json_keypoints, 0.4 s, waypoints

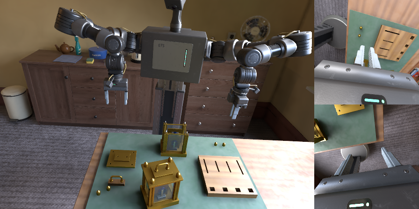R 400 -241 238, 0 0 -100, 20 -98 0, 80. L 381 338 239, 0 0 -100, 99 17 0, 14. Base. Camera 1285 62 765, -86 -9 -50, -15 99 7
{"right": {"points": [399.4, -241.1, 357.7, 389.6, -191.4, 237.9, 409.5, -289.8, 237.5]}, "left": {"points": [380.7, 338.1, 358.7, 397.3, 341.2, 238.7, 363.7, 335.4, 238.7]}, "base": [0.0, 0.0, 0.000]}

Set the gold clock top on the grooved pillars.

{"right": {"points": [400.0, -237.7, 357.9, 390.1, -188.3, 238.0, 410.0, -286.7, 237.8]}, "left": {"points": [379.3, 341.1, 357.7, 396.0, 343.8, 237.7, 362.3, 338.0, 237.7]}, "base": [0.0, 0.0, 0.190]}
